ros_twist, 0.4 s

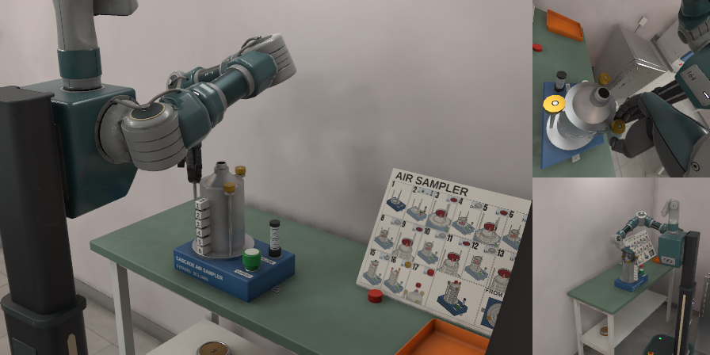R 390 27 257, 0 1 -100, -76 -65 0, 38, tips 15 20 124, 24 73 125, 6 73 125, -10 41 66, -22 39 58. Base. Camera -692 -896 772, 78 51 -35, 55 -84 -1

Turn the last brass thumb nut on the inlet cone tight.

twist: {linear: {x: -0.002, y: 0.004, z: 0.000}, angular: {x: -0.01, y: -0.02, z: 1.93}}
gripper: {position: 0.038}
thumb: {thumb_x: 0.000, thumb_y: 0.000, thumb_z: 0.000}
index: {index_x: 0.000, index_y: 0.000, index_z: 0.000}
middle: {middle_x: 0.000, middle_y: 0.000, middle_z: 0.000}
ring: {ring_x: 0.000, ring_y: 0.000, ring_z: 0.000}
little: {little_x: 0.000, little_y: 0.000, little_z: 0.000}
cmd_vel: {linear: {x: 0.000, y: 0.000}, angular: {z: 0.000}}
